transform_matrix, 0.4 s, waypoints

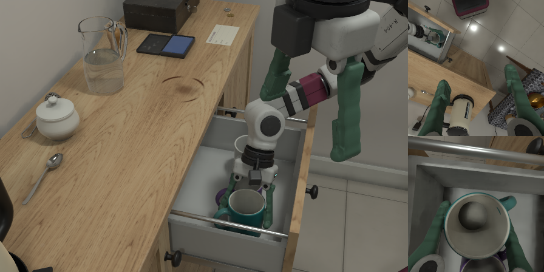R 398 -307 668, 35 26 -90, 57 -82 -1, 88. L 524 -48 1147, 0 0 -100, 0 100 0, 100. Camera 796 225 1421, -38 -68 -63, -87 49 0
right matrix: 0.738 0.574 0.354 0.398 0.513 -0.819 0.259 -0.307 0.439 -0.009 -0.899 0.668; gripper: 0.088
left matrix: -1.000 -0.002 0.002 0.524 -0.002 1.000 0.000 -0.048 -0.002 0.000 -1.000 1.147; gripper: 0.100

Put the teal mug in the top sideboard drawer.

right matrix: 0.737 0.572 0.361 0.398 0.513 -0.821 0.252 -0.307 0.440 -0.001 -0.898 0.634; gripper: 0.070
left matrix: -1.000 -0.002 0.001 0.524 -0.002 1.000 0.000 -0.048 -0.001 0.000 -1.000 1.146
